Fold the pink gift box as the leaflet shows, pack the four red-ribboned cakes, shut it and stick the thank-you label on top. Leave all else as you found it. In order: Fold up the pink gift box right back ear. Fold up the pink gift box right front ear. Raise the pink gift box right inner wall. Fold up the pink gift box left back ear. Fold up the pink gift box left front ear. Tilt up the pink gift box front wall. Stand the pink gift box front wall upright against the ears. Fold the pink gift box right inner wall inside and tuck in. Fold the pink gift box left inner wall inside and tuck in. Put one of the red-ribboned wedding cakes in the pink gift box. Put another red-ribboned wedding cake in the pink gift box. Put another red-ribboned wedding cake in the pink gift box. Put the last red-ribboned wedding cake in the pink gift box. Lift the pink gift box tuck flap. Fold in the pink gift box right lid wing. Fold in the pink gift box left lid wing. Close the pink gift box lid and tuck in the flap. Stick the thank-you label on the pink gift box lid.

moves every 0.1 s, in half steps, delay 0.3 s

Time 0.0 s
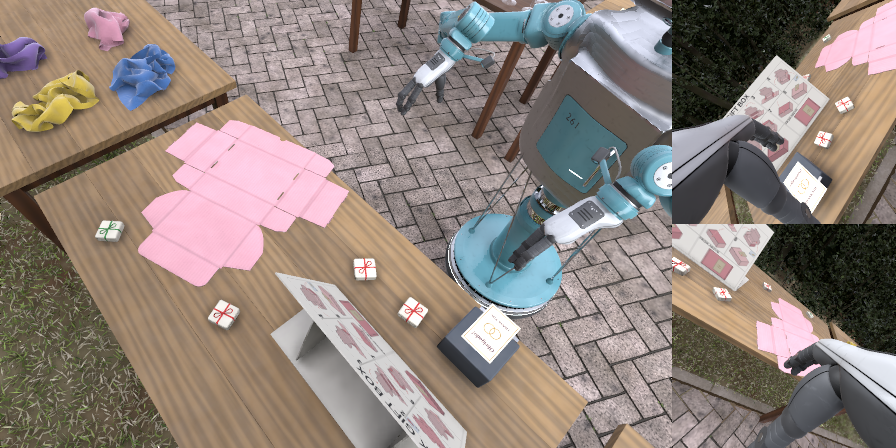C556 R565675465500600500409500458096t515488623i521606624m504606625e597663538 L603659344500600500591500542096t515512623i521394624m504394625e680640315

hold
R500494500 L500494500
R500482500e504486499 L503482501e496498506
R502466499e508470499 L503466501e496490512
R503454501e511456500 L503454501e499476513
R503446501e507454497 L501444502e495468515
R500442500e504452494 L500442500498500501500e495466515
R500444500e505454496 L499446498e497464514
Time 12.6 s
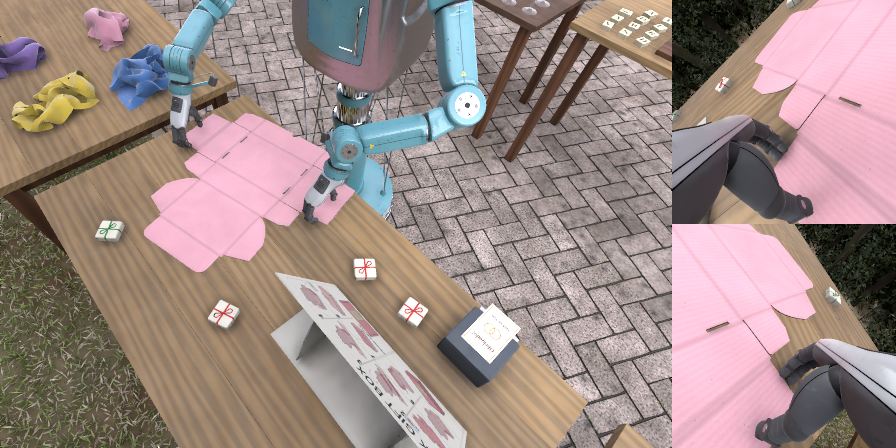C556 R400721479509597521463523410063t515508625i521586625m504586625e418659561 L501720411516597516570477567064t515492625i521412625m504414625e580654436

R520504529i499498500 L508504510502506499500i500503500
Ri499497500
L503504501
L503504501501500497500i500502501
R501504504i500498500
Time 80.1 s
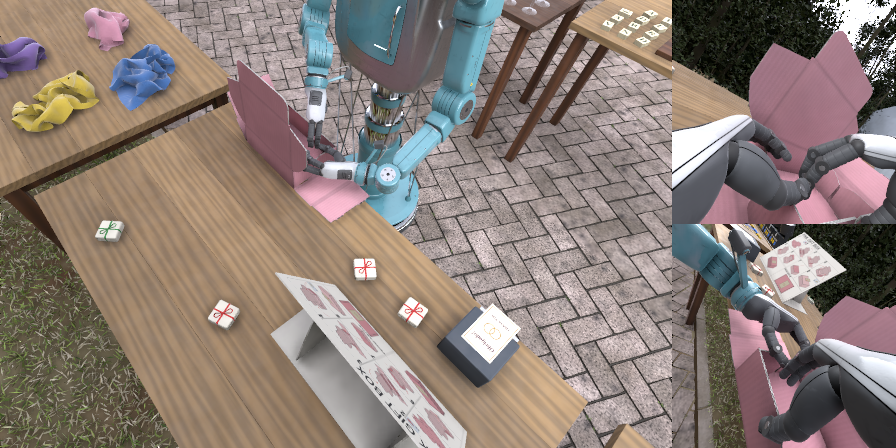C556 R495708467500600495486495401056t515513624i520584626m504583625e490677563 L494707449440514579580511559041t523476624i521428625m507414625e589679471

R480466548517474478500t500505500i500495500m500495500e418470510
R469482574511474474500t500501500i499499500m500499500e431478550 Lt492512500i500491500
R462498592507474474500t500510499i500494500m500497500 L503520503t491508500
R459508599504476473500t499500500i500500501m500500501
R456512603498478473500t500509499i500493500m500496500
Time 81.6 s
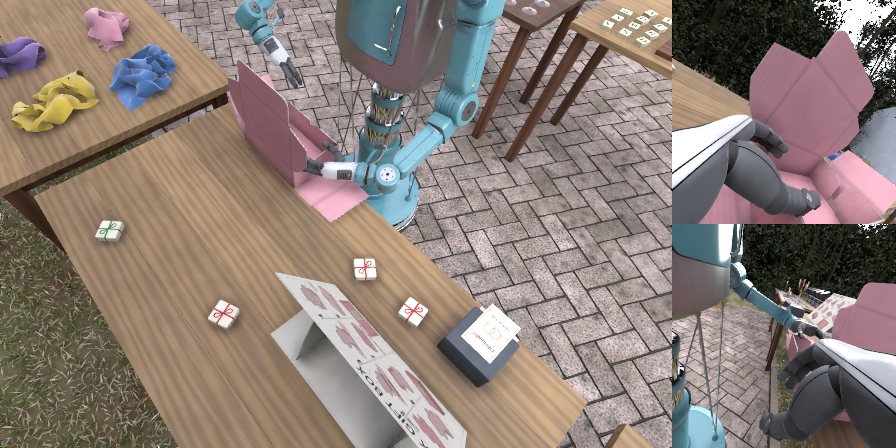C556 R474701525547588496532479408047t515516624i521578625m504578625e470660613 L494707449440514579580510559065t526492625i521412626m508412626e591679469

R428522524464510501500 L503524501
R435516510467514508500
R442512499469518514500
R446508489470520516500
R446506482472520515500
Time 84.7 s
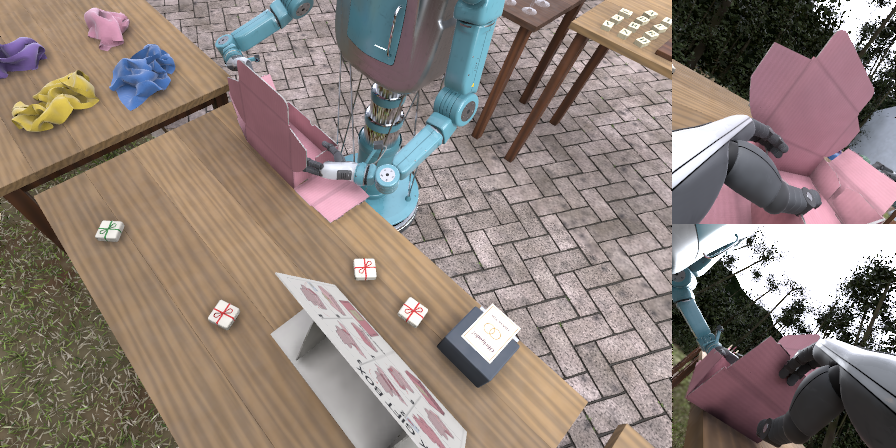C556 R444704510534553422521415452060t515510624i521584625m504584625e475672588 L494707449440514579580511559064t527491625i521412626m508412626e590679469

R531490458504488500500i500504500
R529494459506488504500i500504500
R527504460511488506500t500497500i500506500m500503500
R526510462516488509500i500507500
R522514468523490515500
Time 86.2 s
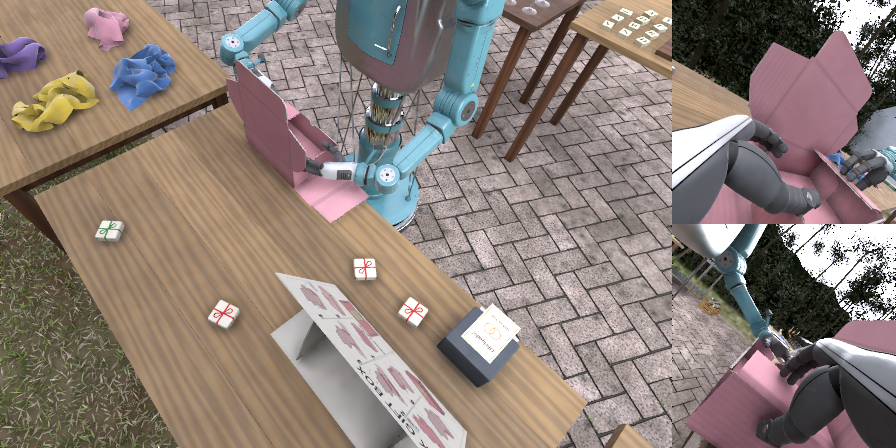C556 R462707488530587460553450431061t515510624i521586625m504585625e469670580 L494707449440514579580511559064t527491625i521412626m508412625e590679469

R500518496530500523500e477484485
R499518496528500522500t500506500i500497500m500497500
R497518499525500520500i500496500m500496500
R497518499524500519500t500505500i500496500m500496500
R497518499521500516500t500504500i500496500m500496500
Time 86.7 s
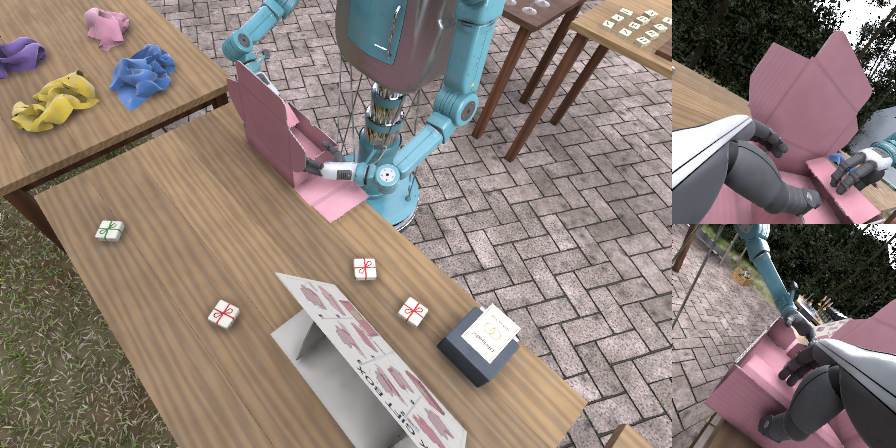C556 R462711488511598485561482423053t515514624i521581625m504582625e464667577 L494707449440514579580511559064t527491625i521412626m508411625e590679469

R496518500t500505499i500496500
R493518505502500499500t500505499m500497500
R493520505496500495500t500505499i500497499m500497500
R493520505494500496500i500496499m500497500
R495514504497500499500t500503500i500497500
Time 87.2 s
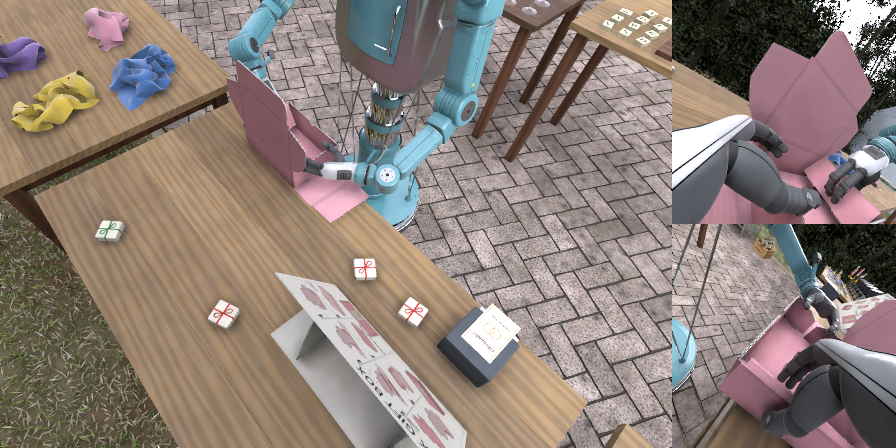C556 R461715489497600503562505421041t515520624i521576625m504577625e462665572 L494707449440514579580511559064t527491625i521412626m508411625e590679469

R494508502503500503500m500498500
R496504501508500505500t500503500i500498500m500498500
R496502500508500505500i500497500m500498500
R496502500508500505500t500502500i500497500m500497500
R496502501507500506500t500502500i500497500
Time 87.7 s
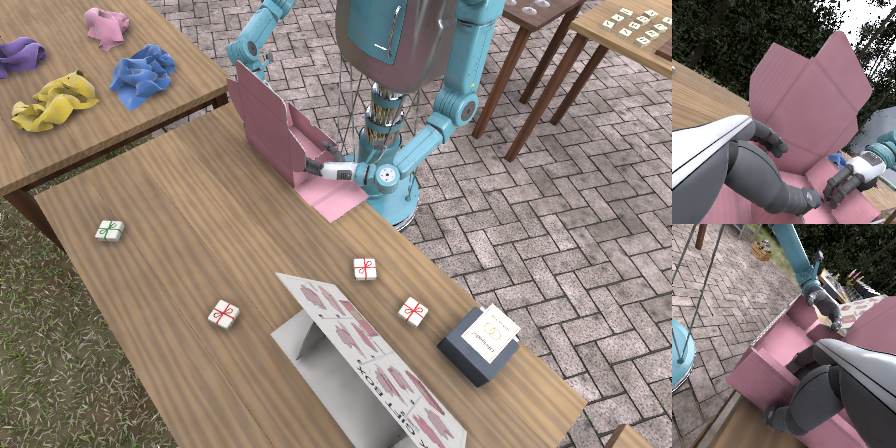C556 R460719490498600501562502421033t516526623i521573625m504574625e462665574 L494707449440514579580511559064t527491625i521412626m508411625e590679469

R496502501507500506500t500502500i500497500m500497500
R494502502t500502500i500496500
R494500502493500494500t500503500m500497500
R495498504484500487500t500504499i500495499m500496499
R496500501487500488500t500505499i500494499m500496500
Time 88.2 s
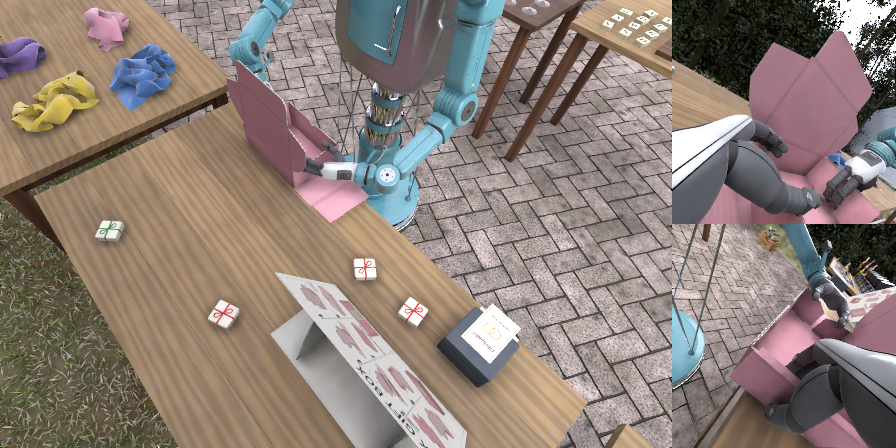C556 R459719491493599508561511422027t516529623i521571625m504571625e462665572 L494707449440514579580511559064t527491625i521412626m508411625e590679469

Rt500505498i500493498m500496499
Rt500505499i500494499m500496500
Rt500506499i500494499m500496499 L499502498500500500500
Rt500507499i500494499
Rt500508498i500494499m500496499 Lm497500500
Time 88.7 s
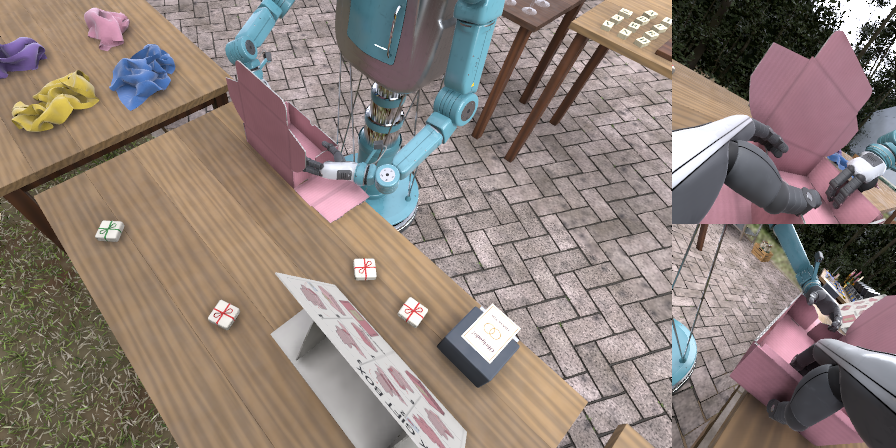C556 R459719491499600501562501421018t516534623i521566625m504567625e462665575 L494707449440514579580511559064t527491625i521412626m508411625e590679469

Rt501510497i500493498m500496499
Rt501511496i500493498m500496499
Rt501512496i500494498m500497499
R501500497493500494500t501513495i500494498m500497499 L503520501504500499500
R500498500481500484500t501513495m500497499 L507534502505500496500
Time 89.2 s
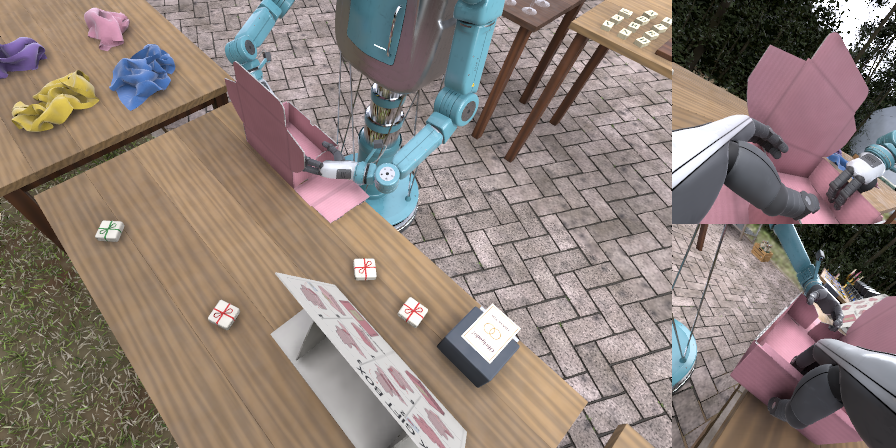C556 R459719491499600501562501421010t516537623i521561624m504562624e462665575 L493707449440515579580512559066t523493625i521412626m506412626e590679469

R499496503472500478500t501514495i499494499 L508538503505500496500
R498498501470500477500t501515495i499493498m500497500 L507536502
R498500501472500478500t502515494i499491497m500495499
R497498499472500478500t502517494i500489496m500493498
R499498498478500483500t502518493i500488496
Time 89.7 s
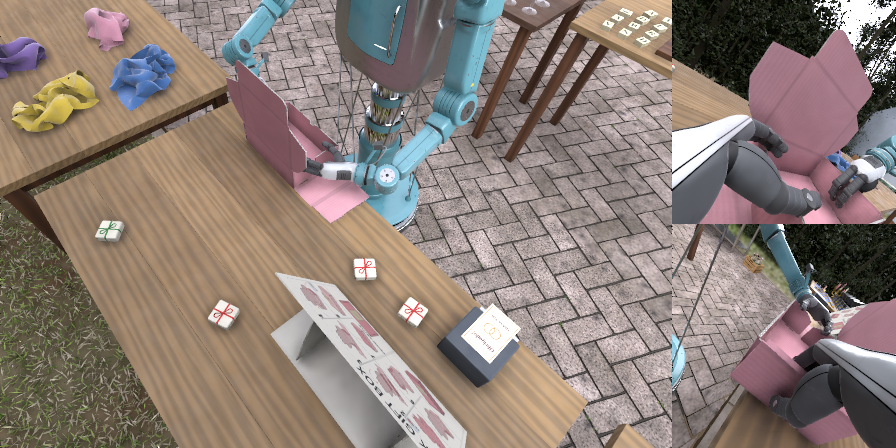C556 R458718492508599490561488422005t516539622i521559624m504560623e463666578 L494708449440513579580511559065t527492625i521412626m509411625e590679469

Ri499487495m501492496
Rt503521491
Rt503522490
hold
R500498496498500501500t503523490i500486495m500492496
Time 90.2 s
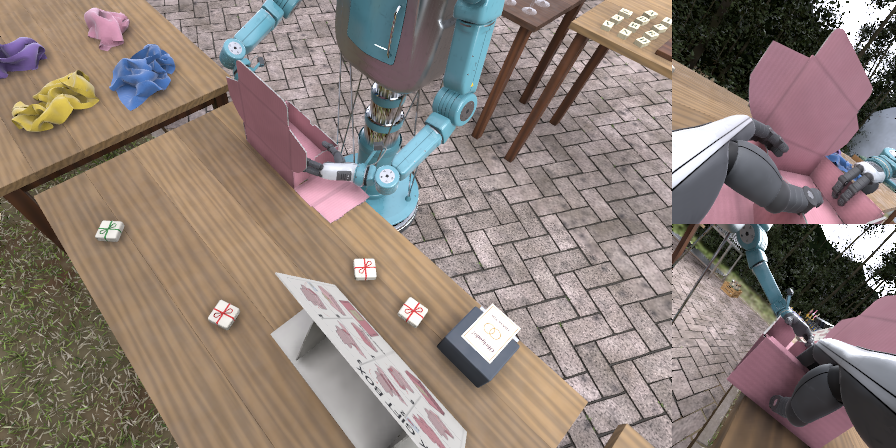C556 R458718492522594472558465426005t515539623i521558624m504559625e466668580 L494708449440514579580511559065t529491625i522412626m510411625e589679469

R504498494501500513500t503518493i500489496m500494497
R506500493505502524500t502514495i500492497m500495497
R510500492508502531500t502511496i500495498m500496498
R512500491511504534500t501509497i500497499m500497498
R512502491511504534500t501508498i500498500
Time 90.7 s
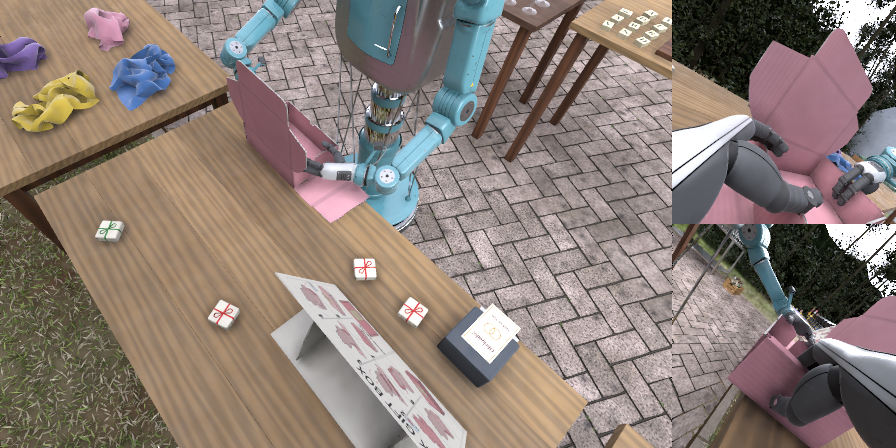C556 R458718492517595474559469426005t516539623i520558624m504559624e466668581 L494708449440514579580511559065t529491625i522412626m510411625e589679469

R512502491511502534500t501507498i500499500m500498499
R511502489511502534500t501507498i500501500m500499500
R509502490510504531500t501507498
R507502491505502519500
hold
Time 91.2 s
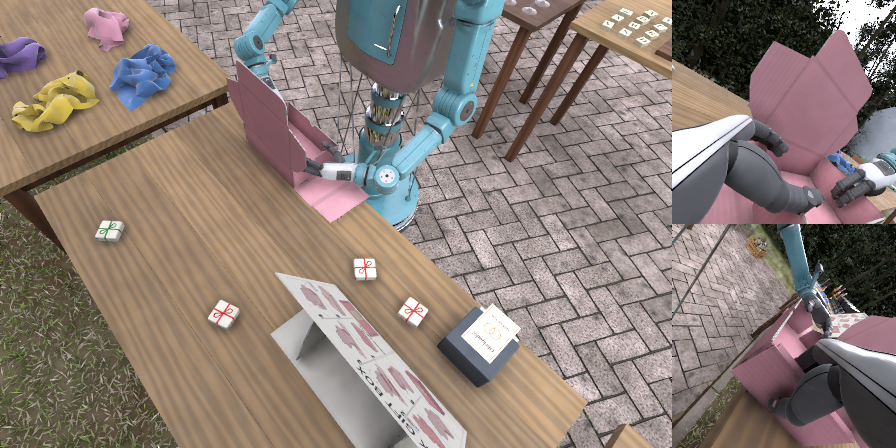C556 R459718492488598483563494422006t515536624i521557624m504558623e466667584 L494708449440514579580511559064t529491625i522412626m510411625e589679469

Rt500508497m500500499
hold
hold
hold
Rt500506498
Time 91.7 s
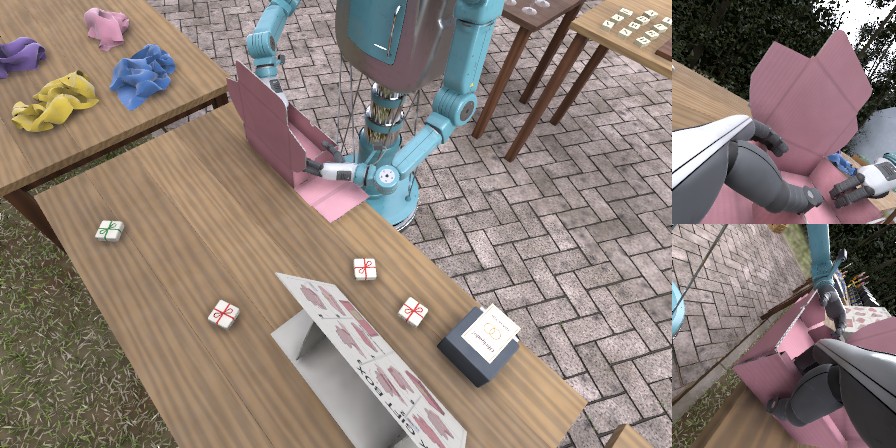C556 R460718491473595487562507422009t516534624i521559624m504558624e467668584 L494708449440514579580511559064t529491625i522412626m510411625e589679469

Rt500502500
Rt500499500i500501500m500501500
Rt500499500i500502500m500502500
Rt500499499i500502500m500502500
Ri500502500m500502500
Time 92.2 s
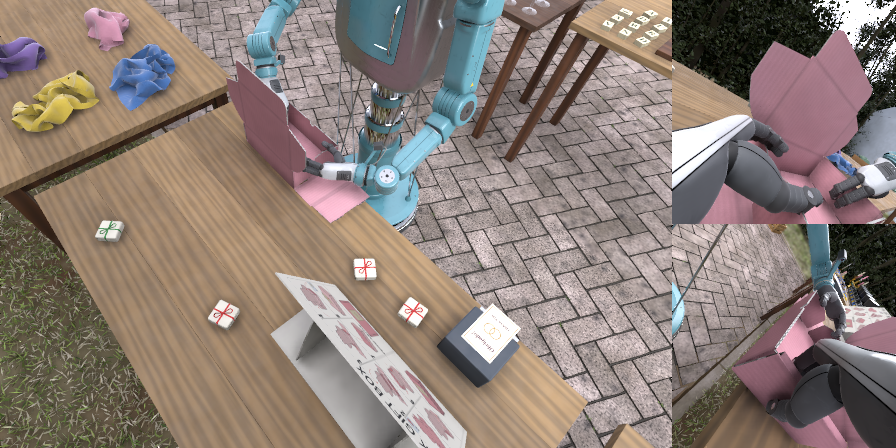C556 R460718491473595487562507422012t516533625i521559624m504559623e467668584 L494708449440514579580511559064t529491625i522412626m510411625e589679469

hold
Ri500501500
R497498499504502499500
R496484495515502494500
R495470491529504491500
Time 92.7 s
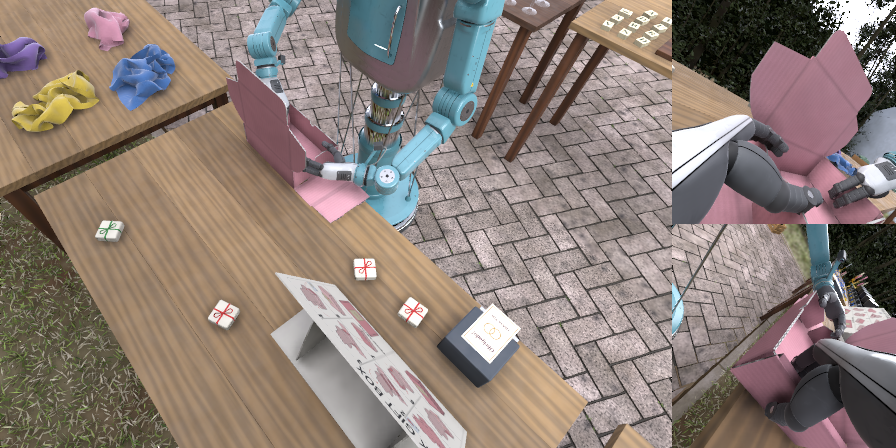C556 R460718491473595487562507422018t516530624i521563625m504562623e467668584 L494708449440514579580511559064t529491625i522412626m510411625e589679469

R492460490534506489500t500501500
R493458492536506488500i500499500
R493458492536504493500
R495456491532504500500i500498499
R494452490529502508500
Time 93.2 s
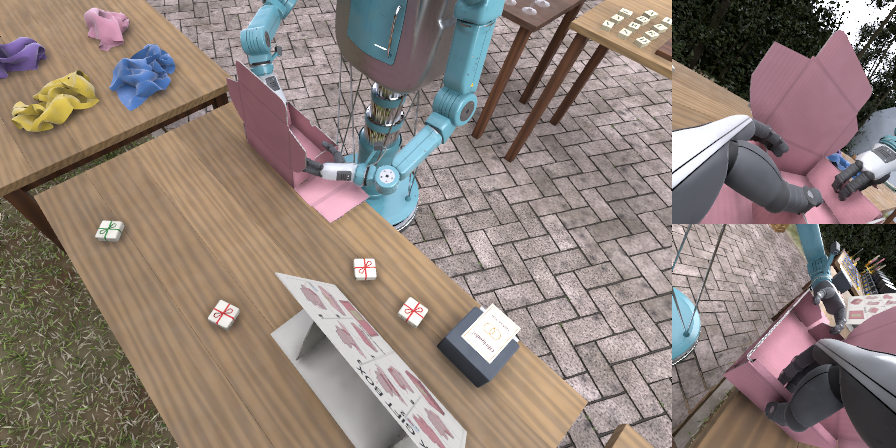C556 R460712490479598506560518422018t516530624i521564625m504563624e463666575 L494708449440514579580511559064t529491625i522412626m510411625e589679469

R492454490527502513500i500499500
R483468494517500511500t500499500
R475488497507500506500i500502501m500501501
R476506499t499498500m500502501
R483516500m500502501
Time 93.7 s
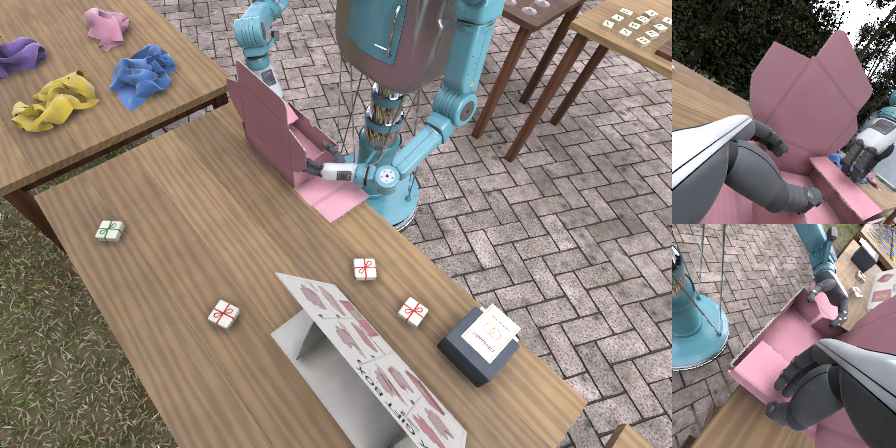C556 R458699490475592532556540428017t516531624i521562624m504562624e458659560 L494708449440514579580511559064t529491625i522412626m510411625e589679469

R491522499i500501500
R497520497
R499514496
Ri501503501
Rm500501501
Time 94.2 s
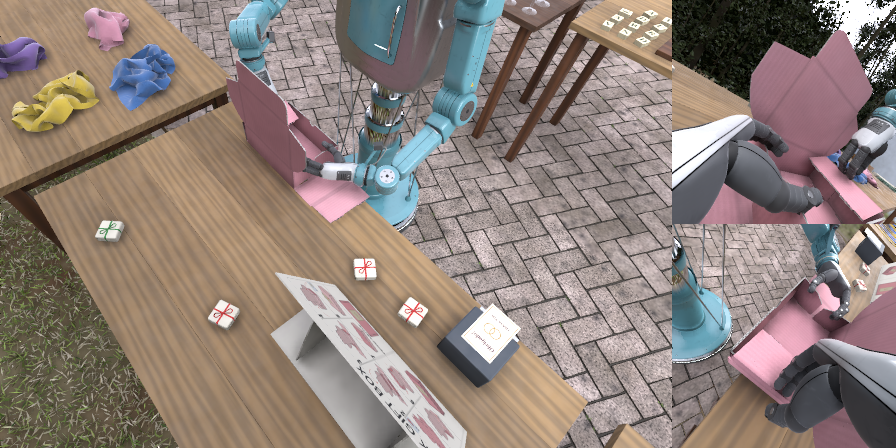C556 R454701490474591533556542428020t515529624i521563625m504564625e457658559 L494708449440514579580511559064t529491625i522412626m510411625e589679469

Ri501505502
Ri500506502m500502501
R497510499i500507502
R497516499m500502502
R497520499i500508502m500503502
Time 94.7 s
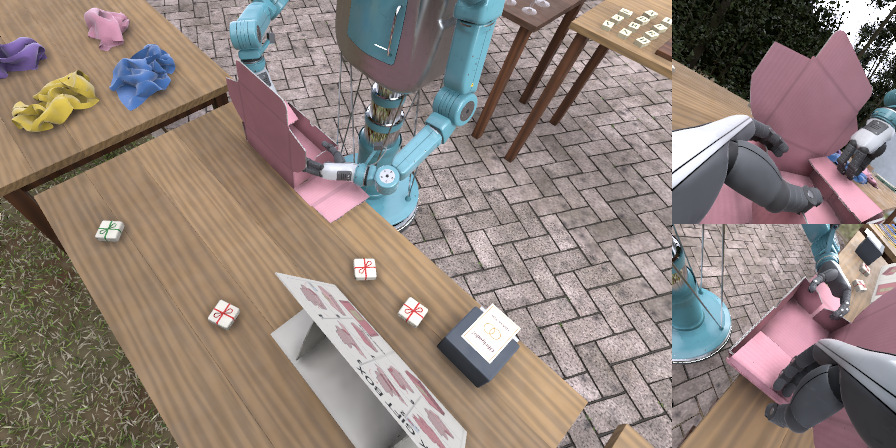C556 R454702490474591532556542428019t515529624i521561624m504563625e457658559 L494708449440514579580511559064t529490625i522412626m510411625e589679469

R498522501i500509502
R497522503m499505502
R495526504i500509502
Rm499506502
R493524505504500500500i501511503m500507503
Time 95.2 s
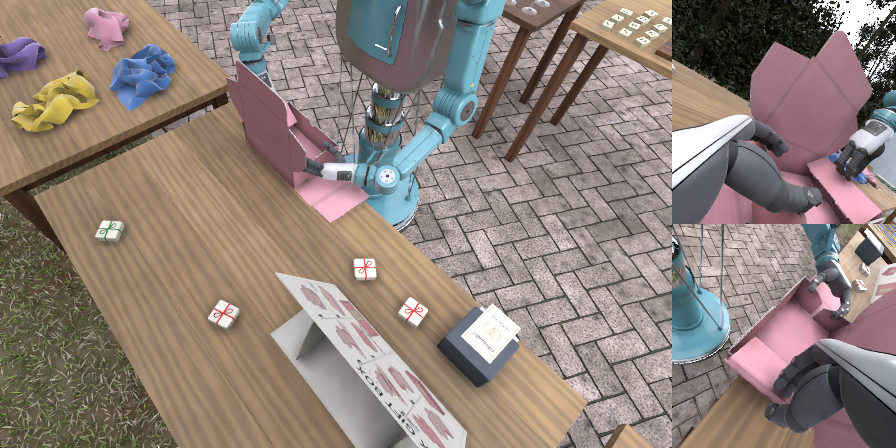C556 R454703489474591532556541428018t515529624i521562625m504562624e457658559 L494708449440514579580511559064t529490625i522412626m510411625e589679469

Ri501512503m500508503
R492524507i501513503
Ri500514503m500508503
Ri500514503m500508503
Ri500511502m500508504
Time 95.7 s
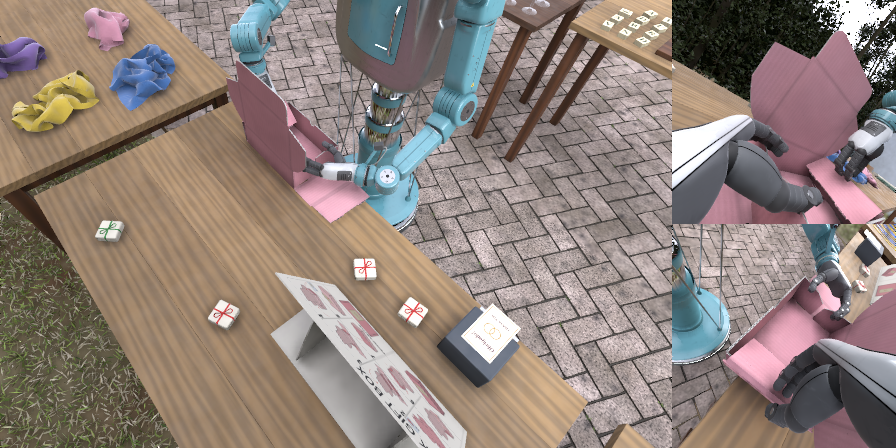C556 R455703489474591532556541428018t515529624i521561624m504563624e458658558 L494708449440514579580511559064t529490625i522412626m510411625e589679469

Ri500504500
Ri500496499m500510505
Ri500491499m499510506
R493512509i500491498m499511506
R493504509i500492499m499511507
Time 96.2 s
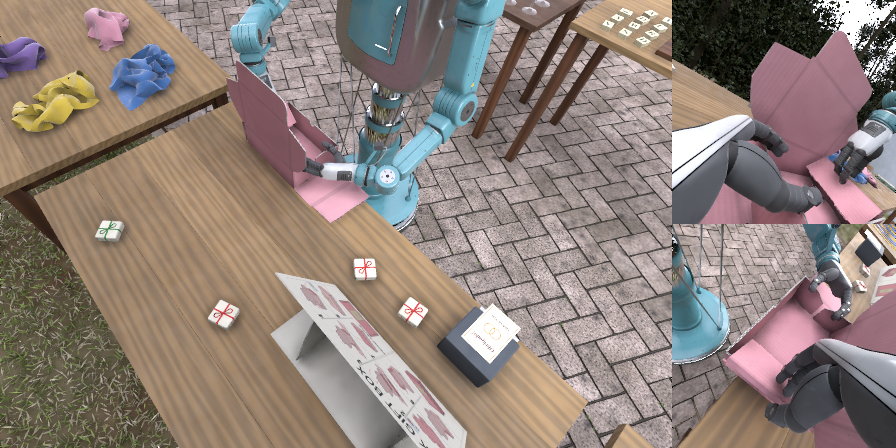C556 R455704489474591531556540428025t515529624i521575627m504563623e458658558 L494708449440514579580511559064t529490625i522412626m510411625e589679469

R492496507i500494499m500511506
R493492505i500499500
R496486501
R501480497m500504501
R502482495m500497498
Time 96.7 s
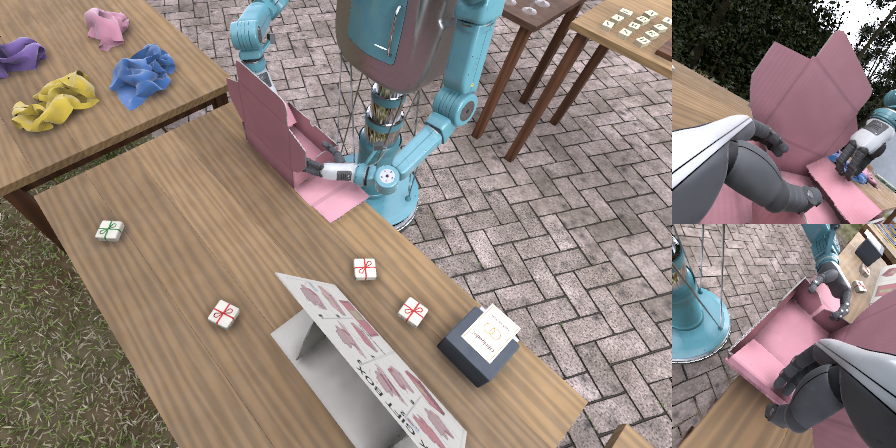C556 R454701490474591532556541428023t515529624i521564625m504568628e457658559 L494708449440514579580511559064t529490625i522412626m510411625e589679469

Rm500492496
hold
R499502496m500495498
hold
hold
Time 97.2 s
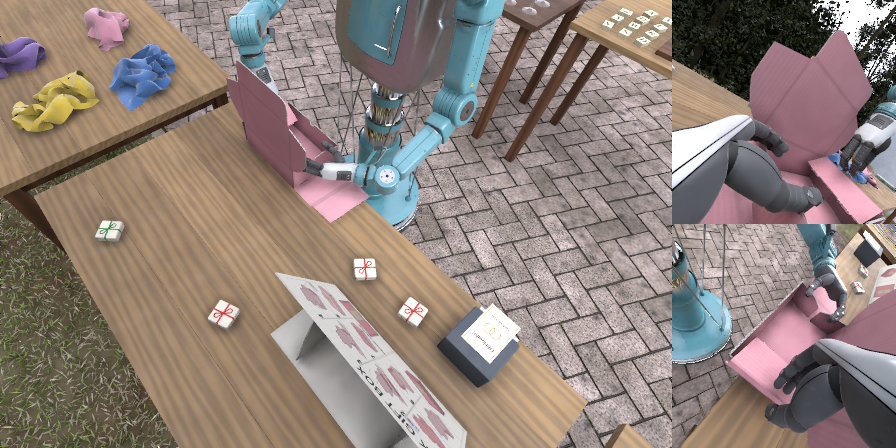C556 R455698490474591533556542429023t515529624i521564625m504568627e456657558 L494708449440514579580511559064t529490625i522412626m510411625e589679469

hold
R499502496
R498502494
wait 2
R499502498499500498500t500499501i500501500m500501500
R502502499493500494500t500494501i500507500m500507500
R504504500485500489500t500488500i500512500m500512500
R505506502482500486500t500488500i500513500m500513500
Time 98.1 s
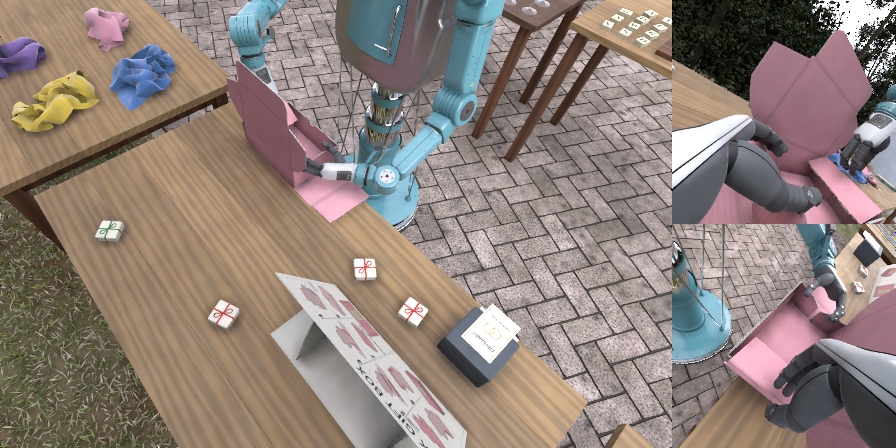C556 R455698489474591533556542429021t515528624i521564625m504565626e456657557 L494708449440514579580511559064t529490625i522412626m510411625e589679469

R505506502482500486500
R505506502482500486500
R505506502481500484500
R505508502481500484500
R505508502482500486500
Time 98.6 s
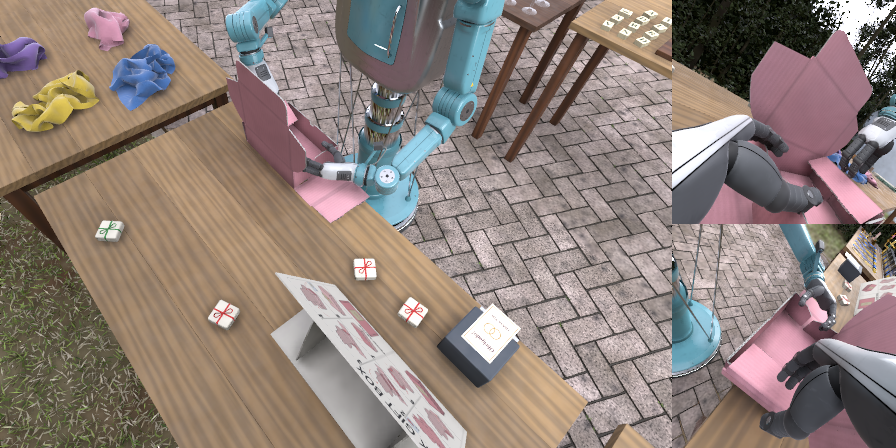C556 R456699490483596522559528424048t515516625i521578626m504579626e457659564 L494708449440514579580511559064t529490625i522412626m510411625e589679469

R504508500482500486500
R504510500482500486500t500498500i500501500m500501500
R506520498483500485500t500497500i500502500m500502500
R510532494484500487500t500501500i500499500m500499500
R511544489487500488500
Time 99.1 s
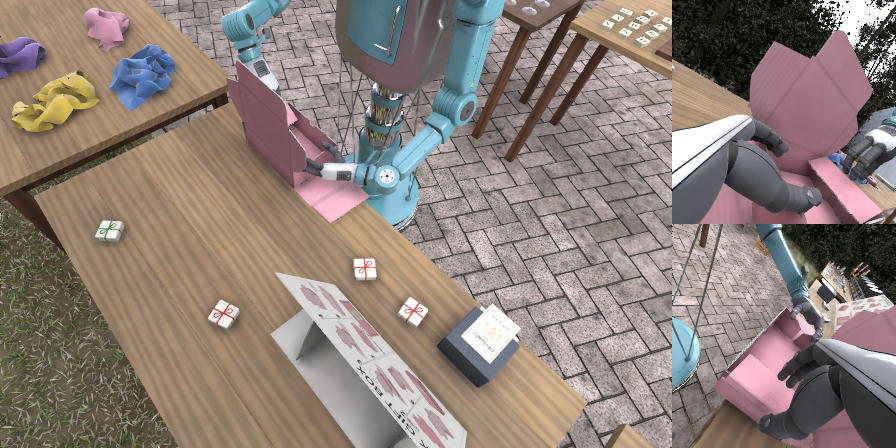C556 R459700490496600505562507421050t515515625i521579625m504580626e459663572 L494708449440514579580511559064t529490625i522412626m510411625e589679469

R510548488488500492500t500503500i500497500m500497500
R506544487t500505500i500495500m500494500
R503536490500500500500t500501500i500495500
R502526493509500507500t501500500i500495500m500500499
R502520495518500512500t501513498i500493499m500498499
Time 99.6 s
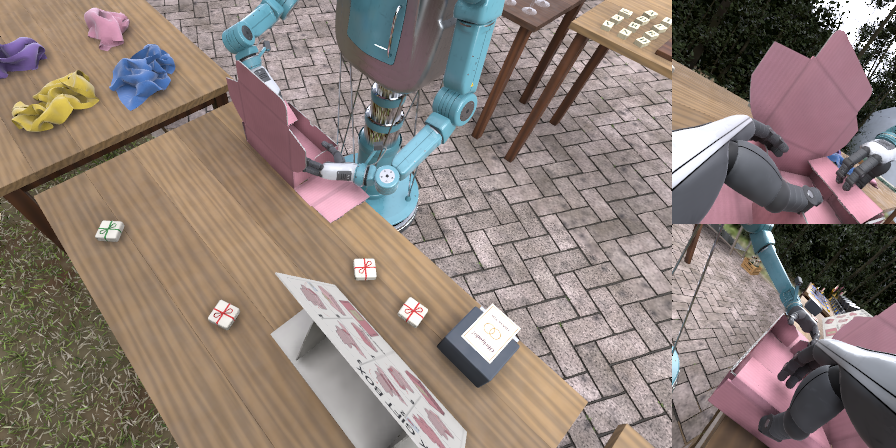C556 R462708489507599491561489422050t515514625i521579625m504579626e464667576 L494708449440514579580511559064t529490625i522412626m510411625e589679469

R499516498520500514500t502521497i499490498m500494499
R498520501518500512500t501518497i499493498m500494499
R494524502
R493530505504500500500
R490534508501502497500t501512498i500496499m501497500
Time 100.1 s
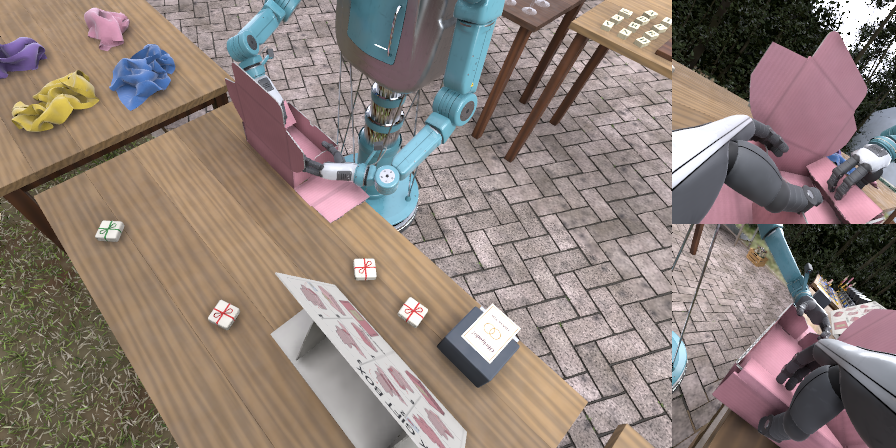C556 R462713488500600498562499421045t515514625i521573625m504575625e465667572 L494708449440514579580511559064t529490625i522412626m510411625e589679469

R491540510499502498500t501506500i500500501m500499501
R491538510504500500500
R491532510510500505500
R491524510514502508500t500503500i500498500
R491524510516502509500
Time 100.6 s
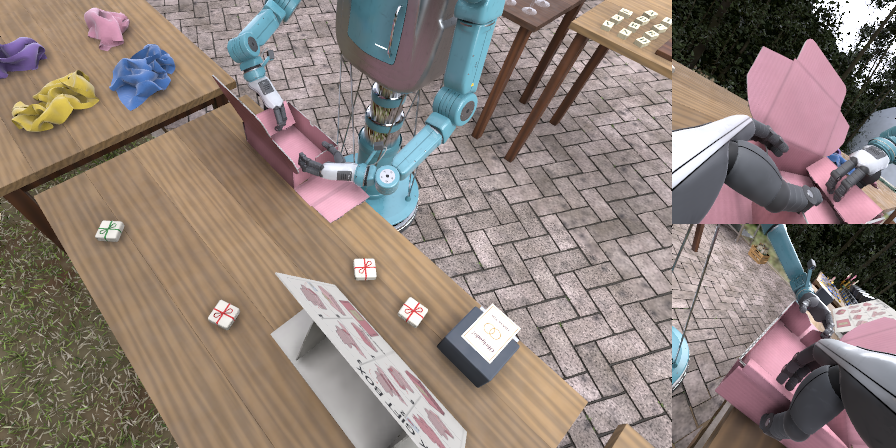C556 R462715488500600497562498421042t515516624i521572624m504575624e465667573 L494708449440514579580511559064t529490625i522412626m510411625e589679469

R491520510514500508500
R489518511514500508500
R491510505511500506500t500504500i500495500m500495500
Rt500505500
R496500501496500495500t500505499i500495499
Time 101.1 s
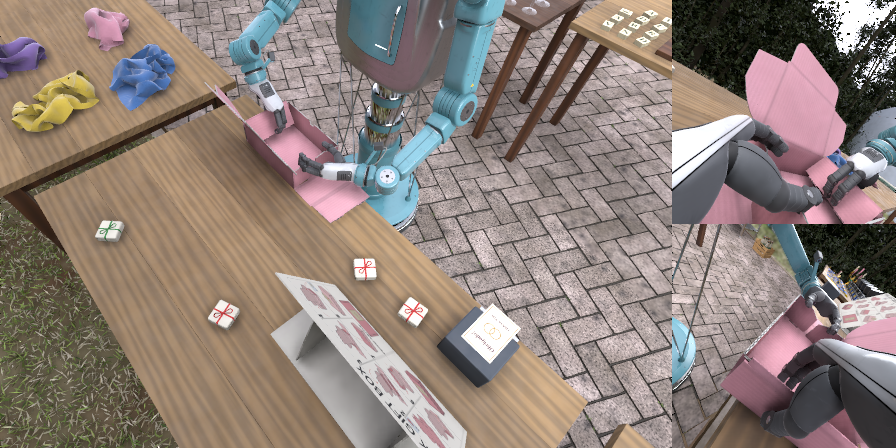C556 R461718489496600504562505421040t515519624i521573625m504575625e465667572 L494708449440514579580512559064t529490625i522412626m510411625e589679469

R493498505482500486500t500504499i500495499m501496499
R491498505476500481500t500503499i500495499m501496499
Rt500503500
Rt500503500i500495500m500497500
Rt500504500i500495500m500496500
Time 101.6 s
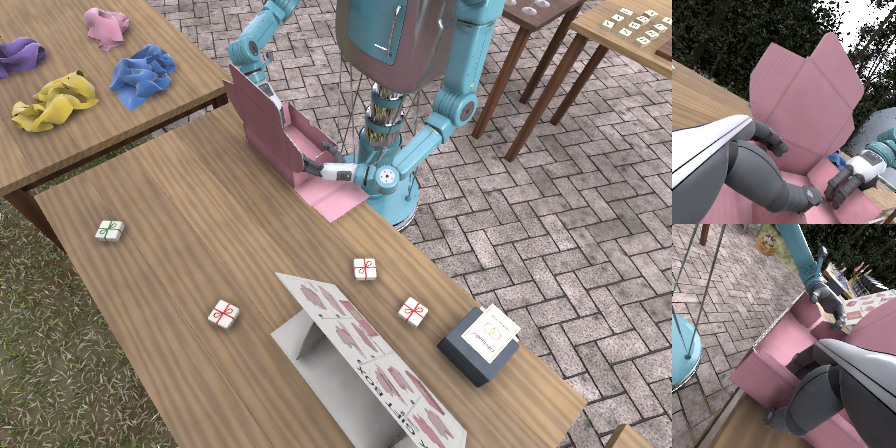C556 R460718491498600503562503421030t516525624i521569625m504570625e465667573 L494708449440514579580512559063t529490625i522412626m510411625e589679469

Rt500505499i500494499m500495500 L499502498500500500500
Rt500507498i499493498m500495499
Rt500507498i499492498m500495499
Rt500507499m500496499
Rt500507498i500494498m500496499
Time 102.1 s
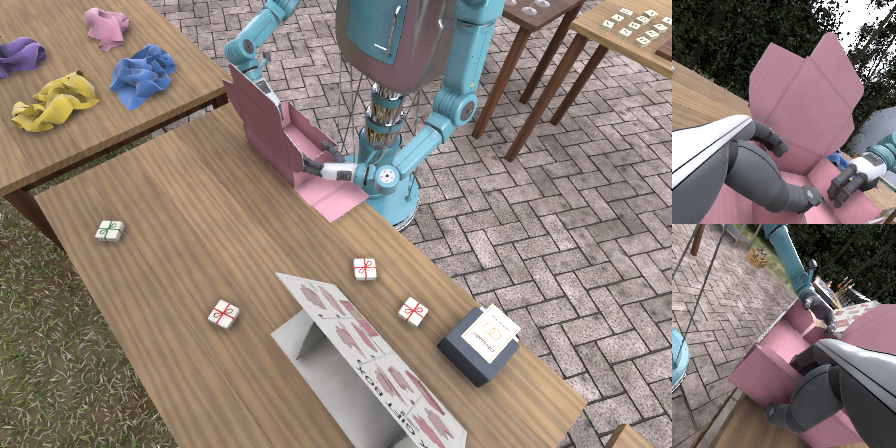C556 R459718491503600496562495421021t516530623i521565625m505566625e465667575 L494707449440514579580512558064t527491625i522412626m508411625e590679469

R499500498499500498500t501508498i500494499m500496499 L502514499
R498500501493500494500t501510497i500493498m500496499 L505526502505500496500
R498500505487500488500t501510497 L508538503506498493500
R498500505479500484500t501512496i500494498m500496499 L508540505
R497500503475500480500i500493498
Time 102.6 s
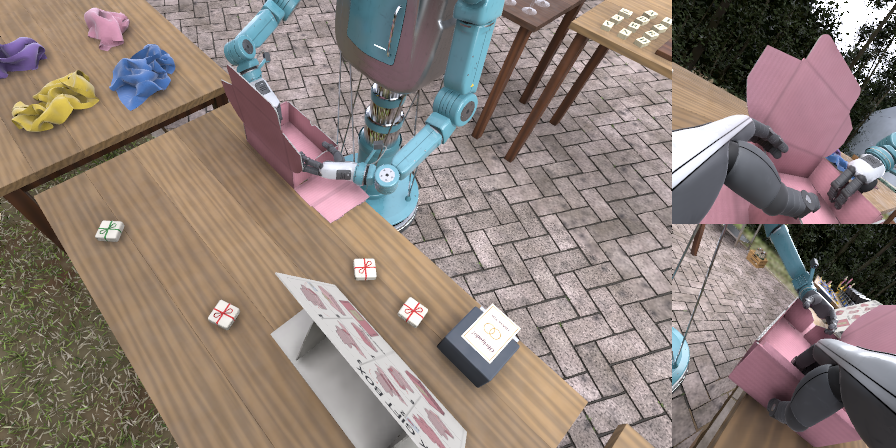C556 R459718491503600496562495421009t516535622i521558623m505560624e465667576 L493707449440514579580512558066t524493625i521412626m506412625e590679469

R497500503474500478500t501512497i500492498m500495499 L506534504504500494500
R497500503475500480500t502513496i499490497m500494498
R498500501484500487500t502515495i499488496m500493497
R499500498493500494500t502516494i499486495m500491497
Rt502518493
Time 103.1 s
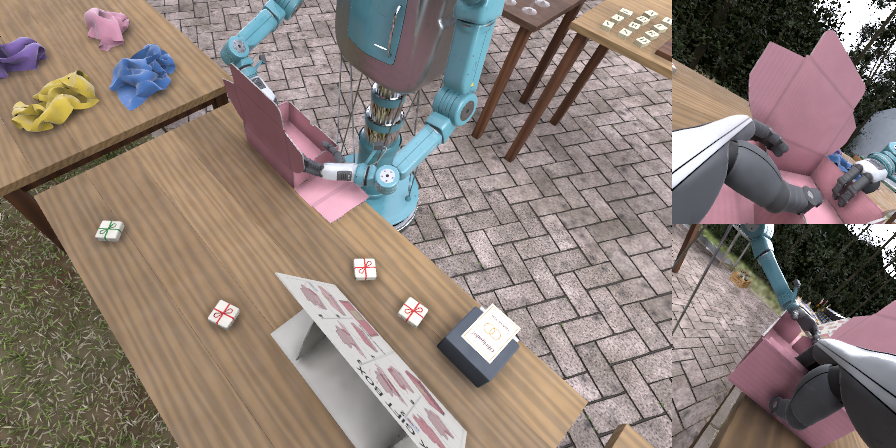C556 R459718492517596478559472424005t515538622i521557624m504558624e467669579 L494708449440513579580511559065t529491625i522412626m510411625e589679469

Rt503519492m500492496
Rt503521491i499486494
R501500502500500504500m501491495 L507532506
R504500505503502514500t502516494i499489495m501493496 L508532510
R505500509506502521500t502512496i500491497m501494497 L508532514
R506500510507502525500t502509497i500492497m500494497 L508532516e506500504
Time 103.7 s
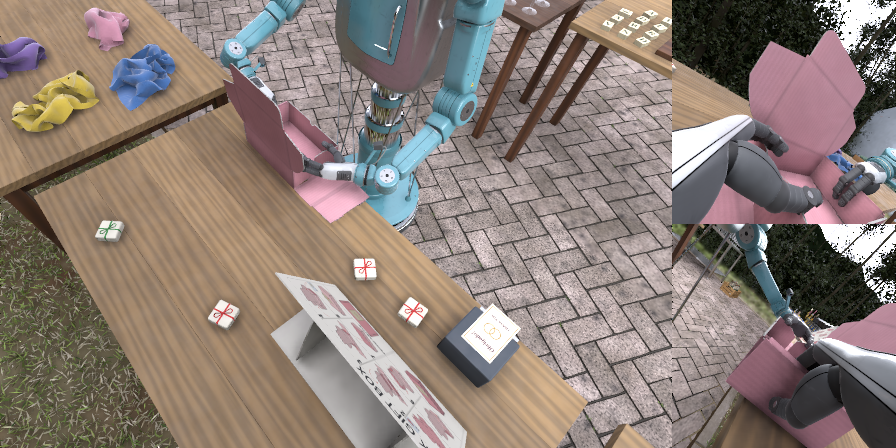C556 R459718492522594472558465426004t515537622i521556625m504557625e468669579 L494708449440514579580511559065t529491625i522412626m510411625e589679469

R506502510508502527500t501507498i500493497m500494497 L509532518e510500503
R504502511509502529500t500506498i499493497m500495497 L512532519e510500503
R502502512509504529500t500505499i499494498 L512532519e508500505
R501502515510504531500t500504499 L510530522t486503500i499501500
R501502515510504531500t500502499 L510530522t486502500m494506500
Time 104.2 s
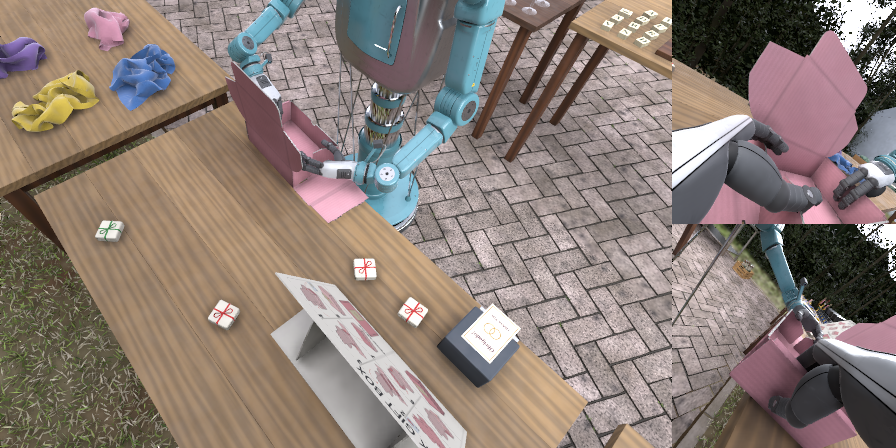C556 R460718494504597477562480424005t516538623i521557625m504558625e469670585 L494708451440514579580511559065t529490625i522412626m510407625e591679470

R501504515511502530500t500501500i500493498 L510530520i500502500
R499506513509502522500t499500500 L510530515i500501500
R494506511505502513500 L509530512t486504500
Li500499500
Rt500502499m500495498
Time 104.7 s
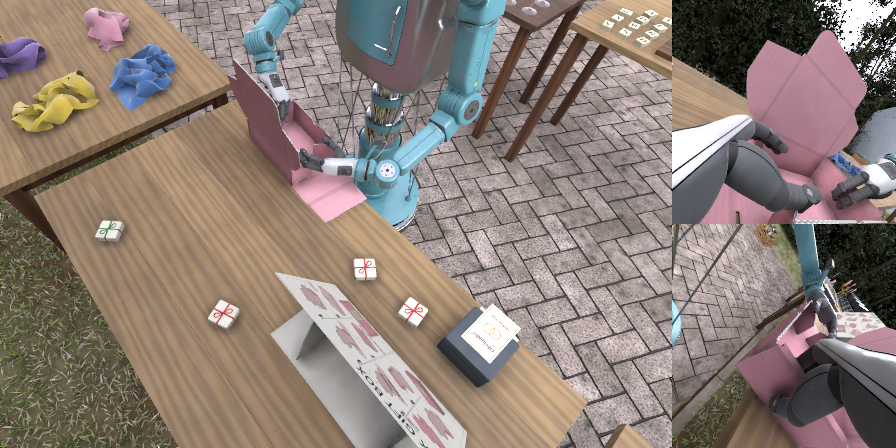C556 R462718496479596484562501422006t516539622i521560626m504559625e471670589 L494708454440514579580510559064t529489625i521413626m510407625e593679471

Lt486505500
hold
hold
Rt500501500
Rt501504499i499489496m501493497 L505524509502502495500t486501500i500501500m494506501
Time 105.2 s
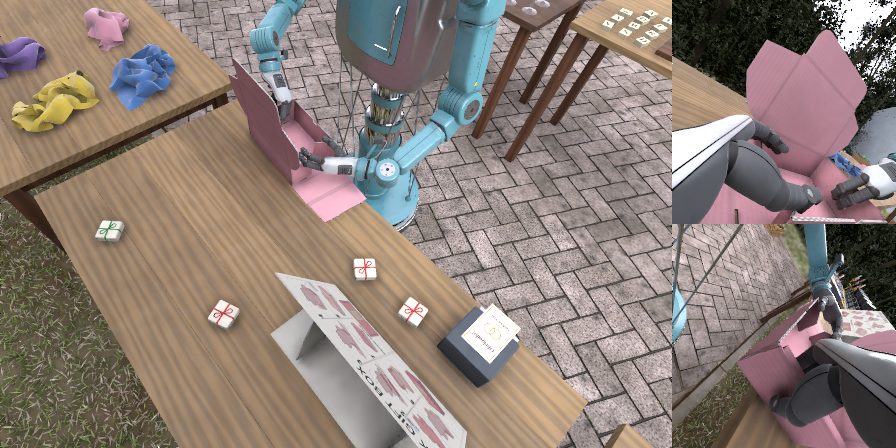C556 R462717496474595486562505422006t515539622i521560626m504560626e472670589 L494708455440514579580510559064t529489625i521413626m510407624e594679471

Rt501509497i499486495m501492497 L502514510495508493500t487496500i499504500m494508501
L496500512487514494500t487495499
Rt501510496i500486495m500491496 L490486512478518493500t488499499i500501500m495505500
L483472513474520493500t489504500i500498500
Rm500493497 L479460512472522494500t493506500i500499500m499502500
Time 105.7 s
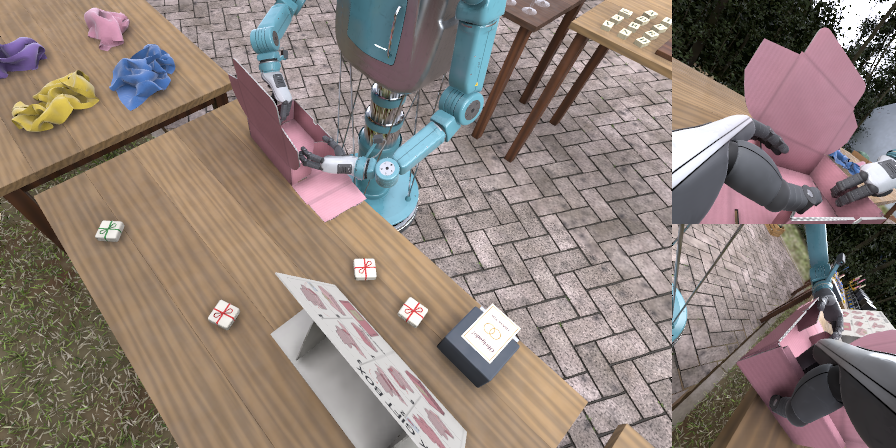C556 R462718496474595486562505422005t516540622i521560626m504560626e472670590 L494708455442517580582510557062t528489625i521415626m509409625e594679470

Rt501513495i499489496 L480456514470524494500t497496500i500505500m500504500
L482458513470524494500t499489500i500511500m500510500
L483462511470524494500t499489500i500512500m500512500
L480464510470524494500t500489500i500512500m500512500
L478468510468524495500t500491500i500506500m500512500
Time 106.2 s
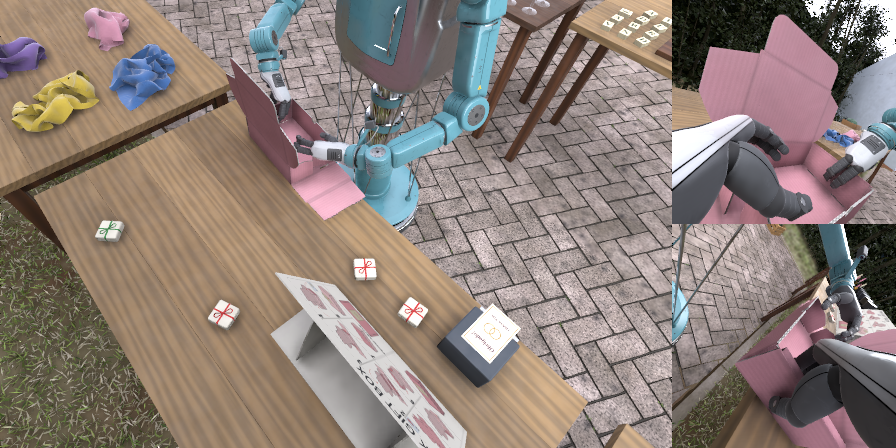C556 R461718497473595486562506421004t516538623i521557625m503557625e471670590 L491702459459540582591516538058t516489625i521417626m504415625e595676461

L473474514468522495500t500497500i500506500m500505500
L470480518469522493500t500496500i500504500m500505500
L474488521469524493500t500496499i500504499m500501500
L477494524470524494500t500499500i500502500
L478498526470524494500t500499500m500501500
